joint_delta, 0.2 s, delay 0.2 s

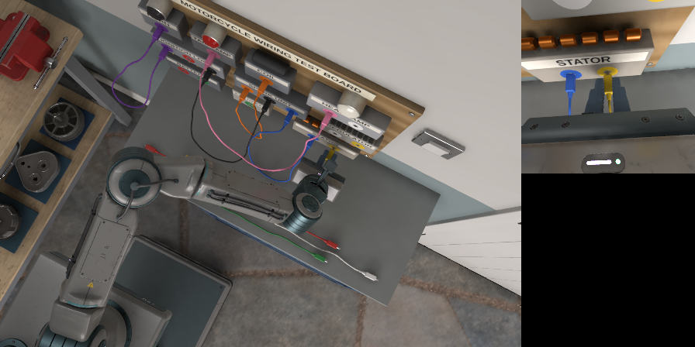R joints -9 69 -68 97 123 66 -101, 681 -304 122, 76 -3 -65, -2 -100 2, 11. Torso joints 615. Base. Camera 398 -256 1335, 14 7 -99, 45 -89 0

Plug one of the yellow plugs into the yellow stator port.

R507509513461512482514489 B500500499
